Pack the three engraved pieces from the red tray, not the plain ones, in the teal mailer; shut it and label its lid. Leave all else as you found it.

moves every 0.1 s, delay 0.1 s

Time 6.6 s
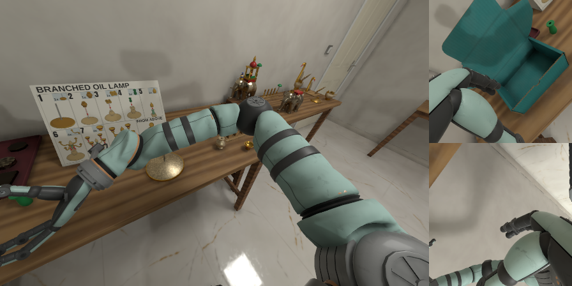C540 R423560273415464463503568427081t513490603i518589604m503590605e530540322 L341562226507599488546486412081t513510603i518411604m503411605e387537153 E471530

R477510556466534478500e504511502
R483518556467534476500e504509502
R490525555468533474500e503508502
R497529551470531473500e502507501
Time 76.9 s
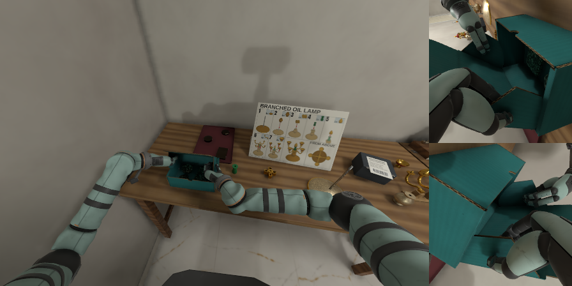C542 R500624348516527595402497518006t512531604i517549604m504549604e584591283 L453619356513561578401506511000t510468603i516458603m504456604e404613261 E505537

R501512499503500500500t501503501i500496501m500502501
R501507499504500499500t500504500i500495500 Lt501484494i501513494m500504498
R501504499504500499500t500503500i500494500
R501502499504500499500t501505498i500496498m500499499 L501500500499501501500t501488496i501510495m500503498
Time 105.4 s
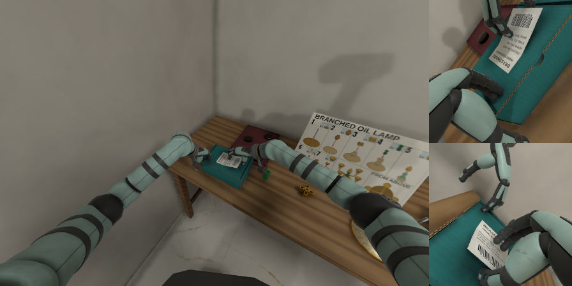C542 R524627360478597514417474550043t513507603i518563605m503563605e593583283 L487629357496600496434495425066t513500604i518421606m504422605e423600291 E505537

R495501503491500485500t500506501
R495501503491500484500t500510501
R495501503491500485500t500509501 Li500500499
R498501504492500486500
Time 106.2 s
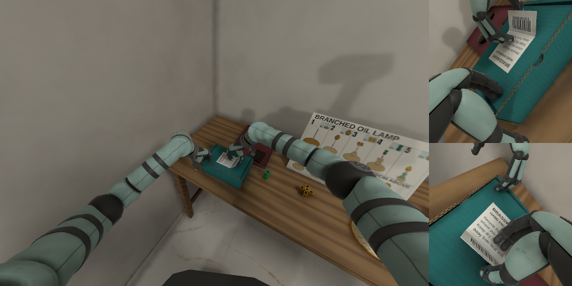C542 R528628363512599493415514551032t513517604i518561605m503562605e580571294 L487629357496600496434495425067t513500604i518421605m503420605e423600291 E505537

R520502488t500504499i500497500
R514502483t500501500i500500501
R503502479t500495501i500504501m500500501 Lm499496501
R493501478i500504500
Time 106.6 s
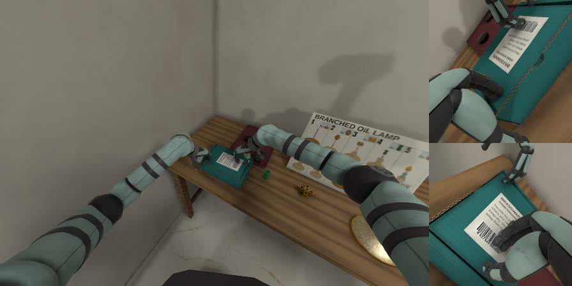C542 R533628356512599493415513552027t513520604i517559605m503561605e590571290 L487629357496600496434495425067t513500604i518421606m503421605e423600291 E505537

R485501483i501505500m501502500 Lm500496500
R480501491m501502501
R477501501m501503501
R475501509500500500500i500504501
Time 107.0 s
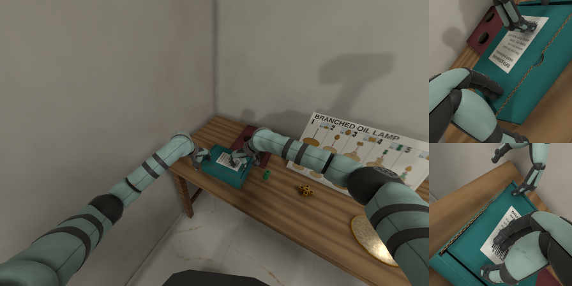C542 R525629353512599493415514552032t513517605i518562605m504561605e588572291 L487629357496600496434495425067t513500604i518421606m503421605e423600291 E505537

R474501513
R476501515m500504501
R482501517m499504501 Li500500499
R490501518
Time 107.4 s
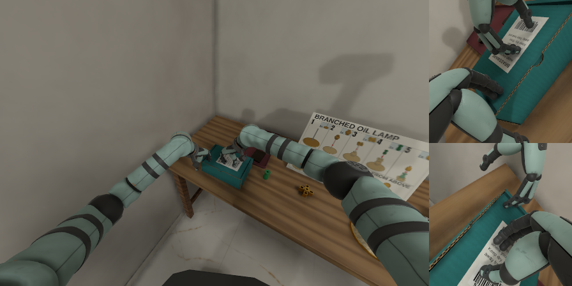C542 R516628359512599493416514552033t513516605i518562605m504562605e575572295 L487629357496600496434495425067t513500604i518421605m503421605e423600291 E505537

R501501521i500504500m499504501
R509501522
R510502517 Lm499497501
R508502511
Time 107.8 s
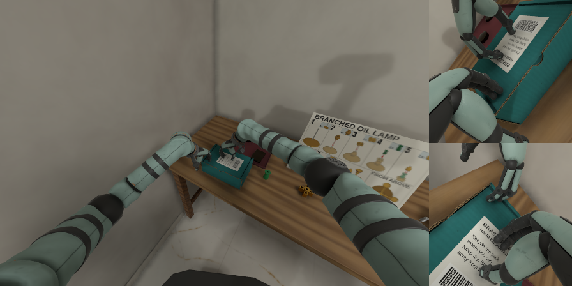C542 R518628368512599493415514551035t513516605i518565605m503563605e565571297 L487629357496600496434495425067t513500604i518421605m504420605e423600291 E505537

R505502506
Ri500500501 Li500500501
hold
Rm500502501
Ri499499500 L500502500m499498502
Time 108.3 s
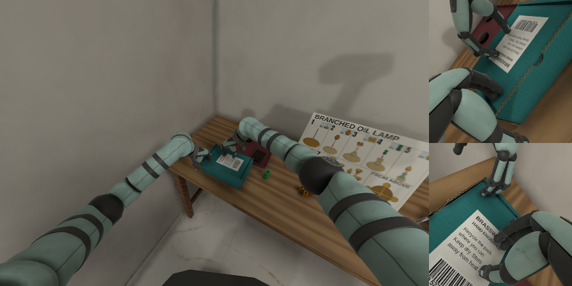C542 R519628370512599493415514551035t513516605i518564606m503564606e563570297 L487629357496600496434495425067t513500604i518421606m503420605e423600291 E505537

R501499500 L500499500
R501495499t500497500i499501500m500504501 L499495500t500502500i500498499m500495501
R501486499t500492500i500507500m500510500 L499487499t500508500i500492499m500488500
R502477497t500486499i500512499m500512499 L499477498t500510499m500488498
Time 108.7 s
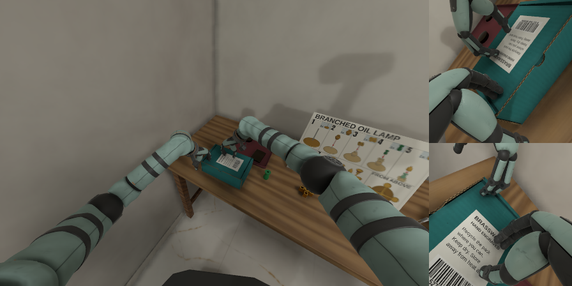C542 R519625369512599493416514552041t513514605i517566606m503568606e565569296 L487626356495600495434493425074t513503604i518418605m503415607e423599290 E505537

R505471492500500502500t500483500i500516500m500514499e519487501 L497470496500501499500m500494499
R509469489500501503500t500482499i500517499m500515499 L495467494501502499500i500497499m500499499
R512469486500501505500t500486499i500513499m500513500 L491466494501502498500m500502500
R515470484499501506500 L488467493501503497500
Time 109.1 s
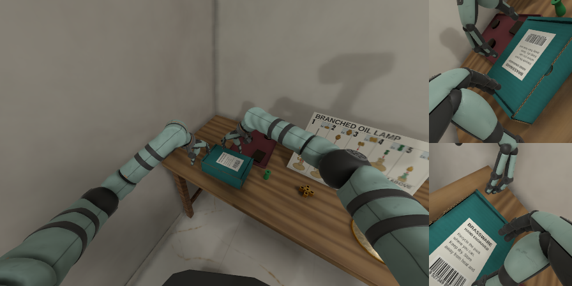C542 R522613365508599493416510553081t513493604i518586605m503586605e578563296 L484613355497600497432496427081t513510603i518412604m503410605e418594293 E505537

R518473483499502506500i500503499 L486470492501504497500i500499500
R520475481499502507500 L485473491501504497500
R520477480499502508500t500499500 L488480493501503498500
R519479482499502507500 L493487495500502498500
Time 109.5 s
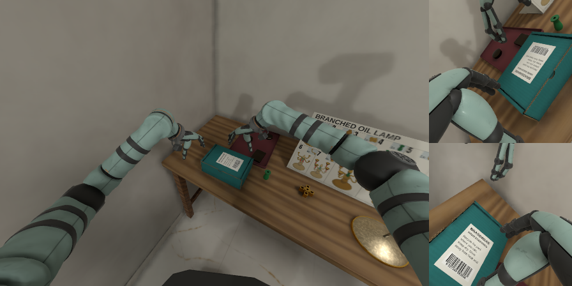C542 R530602358498600493417502555081t513490603i518588605m503590606e594561290 L478602352501600499428500430081t513510603i518411604m503410605e411589293 E505537

R515484486499501506500 L497493497500501499500
R510490490499501504500
R504495494
R501497498
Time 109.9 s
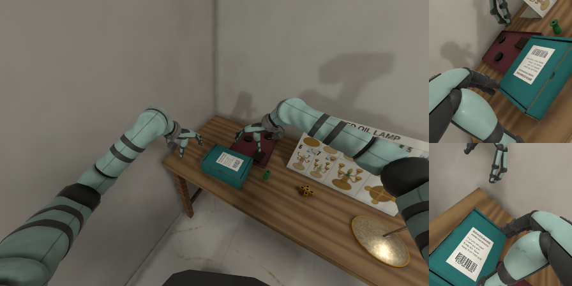C542 R534597353492599492418498557081t513489603i518588605m503590606e600560286 L477600351502600499428501431081t513510603i518411604m503410605e410589293 E505537

hold
hold
hold
hold
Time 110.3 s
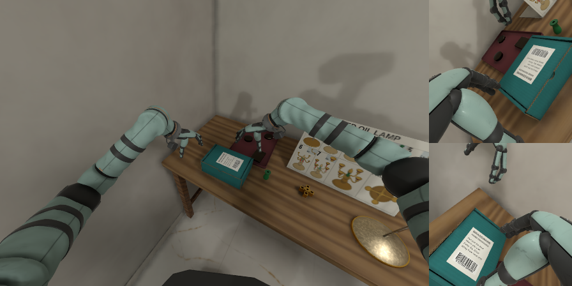C542 R534597353492599492418498557081t513489603i518588605m503590606e601560286 L477600351502600499428501431081t513510603i518411604m503410605e410589293 E505537

hold
hold
hold
hold
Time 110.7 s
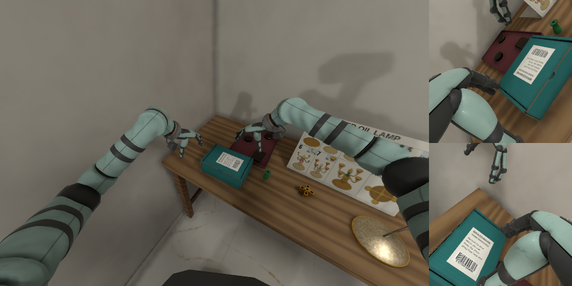C542 R534597353492599492418498557081t513489603i518588605m503590606e601560286 L477600351502600499428501431081t513510603i518411604m503410605e410589293 E505537

hold
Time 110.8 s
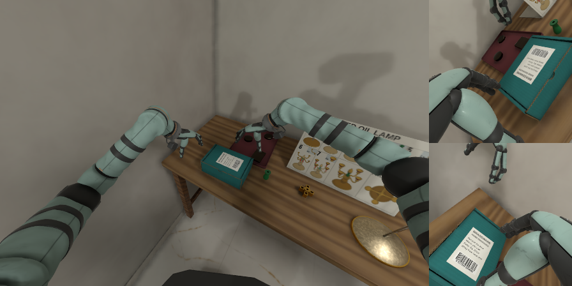C542 R534597353492599492418498557081t513489603i518588605m503590606e601560286 L477600351502600499428501431081t513510603i518411604m503410605e410589293 E505537

hold
hold
hold
hold
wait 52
done
